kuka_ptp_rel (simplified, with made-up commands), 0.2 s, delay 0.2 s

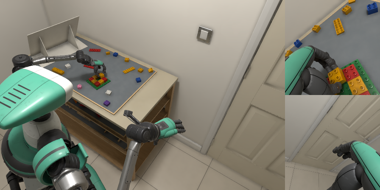R joints 135 92 -83 122 -96 79 -149, 469 -356 330, 27 0 -96, 96 1 27, 96, tips 15 -12 123, 21 106 124, 4 106 125, -13 107 122, -28 104 102. L joints 47 89 -39 107 70 -51 39, 536 422 58, 3 -11 -99, -98 -21 -1, 26, tips 15 -26 124, 23 -67 126, 6 -67 125, -10 -42 56, -22 -41 51. Torso joints 174. Base. Camera 100 -685 1071, 41 55 -73, 82 -57 2

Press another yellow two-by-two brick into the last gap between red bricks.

R: PTP_REL {A1 -0.03, A2 -0.03, A3 -0.04, A4 -0.06, A5 -0.02, A6 -0.04, A7 -0.02}
L: PTP_REL {A1 0.48, A2 -1.92, A3 0.20, A4 1.43, A5 -6.14, A6 -3.92, A7 2.06}
L: GRIP(11.2)
